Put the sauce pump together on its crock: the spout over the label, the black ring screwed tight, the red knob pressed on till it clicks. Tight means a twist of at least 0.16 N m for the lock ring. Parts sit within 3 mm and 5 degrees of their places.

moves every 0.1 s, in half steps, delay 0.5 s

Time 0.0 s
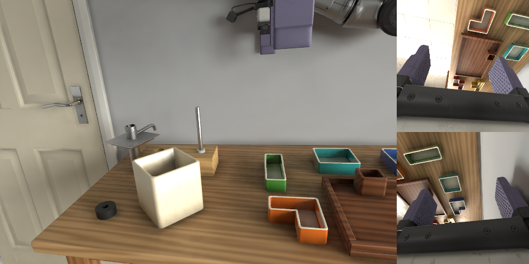C519 R553516450500600500522500598094e627497429 L532506341500600500521500598094e560461264

hold
R509504488500494500500
R520512469500486500500
R533520444500476500500e544522492
R544526424500466500500e557526489
R553530417500462500500
R553532413500462500500
R553530413498462500500
R553530413498460498500
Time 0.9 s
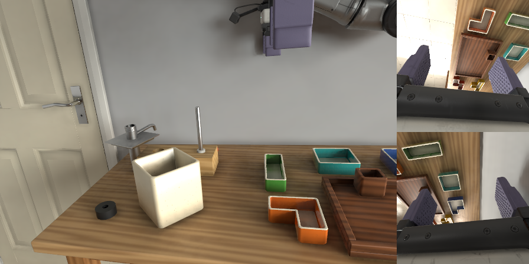C519 R556518443500600500512500599094e632499428 L532506341500600500521500598094e560461265

R553530413500460498500
R553530415500462500500
R553530415498462500500
R553532415498462500500
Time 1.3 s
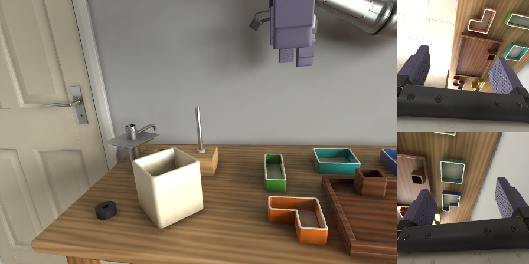C519 R568524425500600500483500599094e645505423 L532506341500600500521500598094e560461264

R549530419500464500500
R546526426500466500500
R535520442498472500500
R524514461498482500500
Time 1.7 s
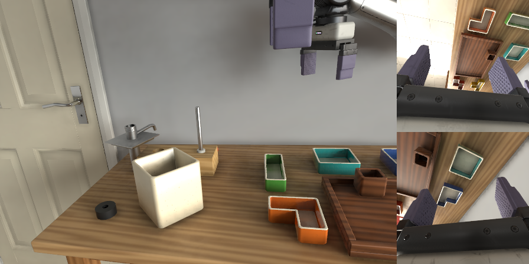C519 R580531407500600500455500589094e657508420 L532506341500600500521500598094e560461265

R511506479500492500500
R506502492
hold
hold
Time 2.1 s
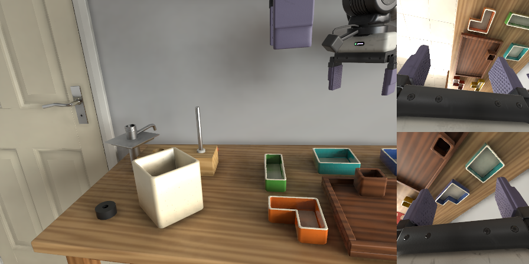C519 R589536391500600500434500575094e664508418 L532506341500600500521500598094e560461265

hold
B502500497
B507500488
R498500500500498500500 B515500476
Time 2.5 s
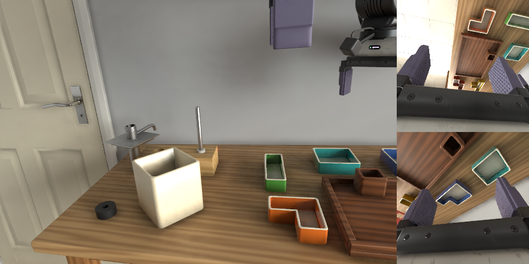C519 R591537388500600500432500573094e665509417 L532506341500600500521500598094e560461264

B523500464
R496500502500500500500 B529501453
B535503444
R500500500 B541504436
B545506430
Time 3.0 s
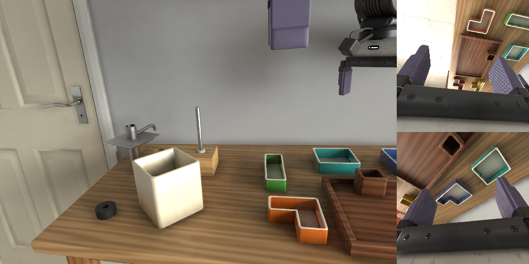C519 R591537390500600500433500575094e665509418 L530507344500600500524500597094e555461269

B547509426
B548513423
B548516423
B547517423
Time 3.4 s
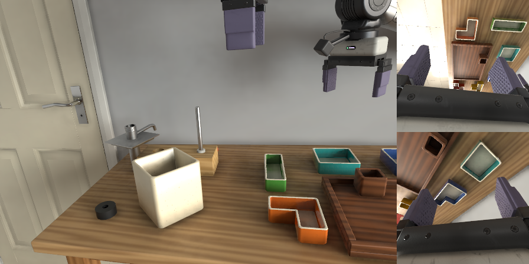C519 R585538403500600500445500583094e663509419 L519507367500600500538500593094e530461290

B543519427
B538520432
B533520439
B527518448
